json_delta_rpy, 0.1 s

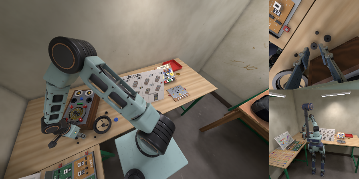R 259 394 857, 0 0 -100, 61 79 0, 33. Base. Head -24 52. Camera -11 104 1549, 56 -25 -79, -41 -91 0

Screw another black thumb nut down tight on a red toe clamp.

{"arm": {"position": {"x": 0.2, "y": 0.2, "z": -6.6}}}
